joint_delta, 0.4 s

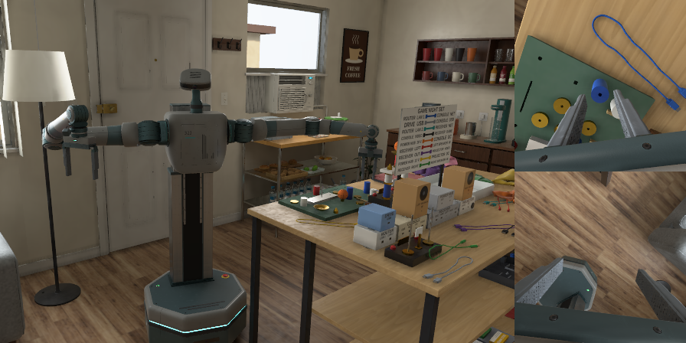R joints 112 104 -84 130 104 -114 68, 284 -543 234, 0 -1 -100, -63 -78 0, 128. L joints 83 102 -86 51 -87 88 -85, 204 948 113, 0 0 -100, 56 83 0, 48. Torso joints 656. Base. Camera 2195 -449 712, -91 33 -24, 34 94 3

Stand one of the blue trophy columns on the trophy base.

L499501484503509485502500 B500500500
